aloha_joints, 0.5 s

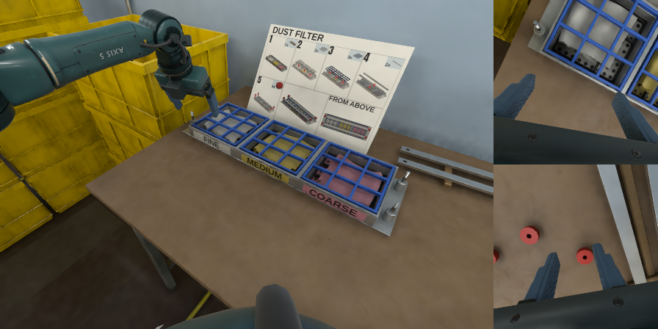R joints 77 76 -73 56 -95 92 -73, 413 -650 92, -1 0 -100, 79 -62 -1, 44. L joints 96 30 -94 64 -91 72 20, 655 193 145, 33 -10 -94, -27 -96 1, 100. Torso joints 271. Base. Head 6 43. Camera 112 8 464, 73 7 -68, 10 -100 0
[1.670, 0.522, -1.639, 1.120, -1.593, 1.257, 0.345, 0.91, 1.343, 1.334, -1.268, 0.984, -1.661, 1.614, -1.266, 0.40, 0.271, 0.000, 0.000, 0.000, 0.099, 0.751]

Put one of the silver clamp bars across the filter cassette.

[1.670, 0.524, -1.639, 1.122, -1.593, 1.258, 0.346, 0.91, 1.343, 1.335, -1.268, 0.987, -1.661, 1.614, -1.265, 0.40, 0.271, -0.009, -0.021, 0.050, 0.098, 0.751]
